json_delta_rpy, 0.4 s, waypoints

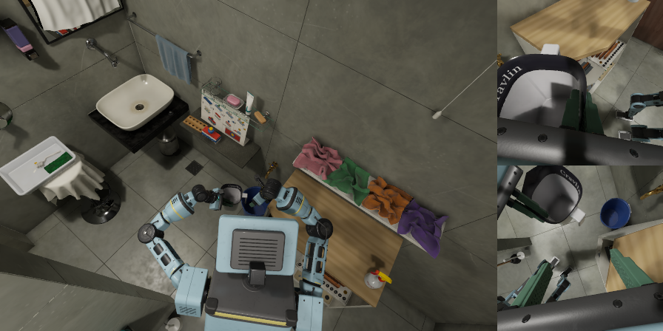R 512 15 351, 15 20 -97, 81 -58 0, 88. L 510 155 218, 9 -76 -64, -99 -1 -13, 5. Base. Camera -10 100 1549, 51 -1 -86, 13 -99 9

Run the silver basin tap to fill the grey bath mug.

{"right": {"position": {"x": 1.6, "y": 1.3, "z": -0.8}, "rotation": {"roll": -0.1, "pitch": 0.1, "yaw": 0.0}}, "left": {"position": {"x": 1.4, "y": 1.2, "z": -0.6}, "rotation": {"roll": -0.1, "pitch": 0.0, "yaw": 0.0}, "grip": 0.00}, "base": {"forward": 42.2, "left": 25.1, "turn_left": 1.7}}
